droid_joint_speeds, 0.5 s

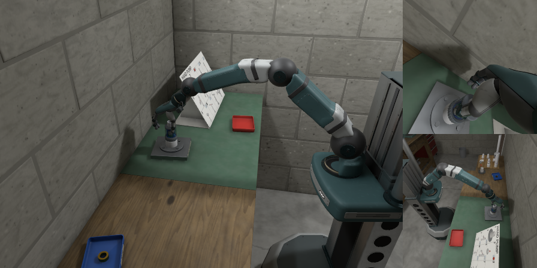R joints 22 43 71 28 0, 733 -250 882, 3 -1 -100, 93 -37 3, 61, tips 20 8 125, 21 84 125, 4 84 126. Torso joints 485. Base. Camera 566 936 1572, 1 -85 -52, -100 -1 0

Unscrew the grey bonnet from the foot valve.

[0.09, 0.11, -0.19, 0.07, 0.00, 0.41, -0.007, 0.008, -0.001, 0.000, 0.000, 0.000, 0.000, 0.000, 0.000, 0.000, 0.000, 0.000, -0.001]
